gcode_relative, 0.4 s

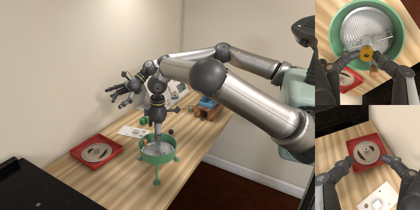R 833 47 237, 43 69 -58, 86 -51 4, 50, tips 0 -35 145, 23 102 129, 0 33 146, -23 103 129. L 585 141 176, 1 0 -100, -49 87 0, 19, tips 0 17 144, 23 -90 139, 0 -19 145, -23 -87 142. Camera 250 918 771, 35 -81 -47, -92 -39 -1

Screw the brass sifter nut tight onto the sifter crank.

T1 G91 G1 X0.1 Y-0.4 Z0.0 A0.0 B0.0 C0.0 S50.2
T2 G91 G1 X0.3 Y-0.5 Z-0.1 A0.4 B0.4 C-48.9 S3.8
T2 M100 (index) 0.0 4.5 3.0
